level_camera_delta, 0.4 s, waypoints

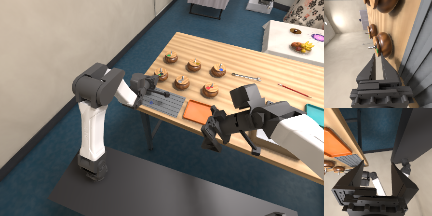R 168 514 212, -61 77 18, -49 -19 -85, 75. L -25 590 608, 26 25 93, -6 97 -25, 16. Camera 1495, 0 83 56, 100 0 0

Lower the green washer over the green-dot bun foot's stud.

R500500500 L505498515502500499500
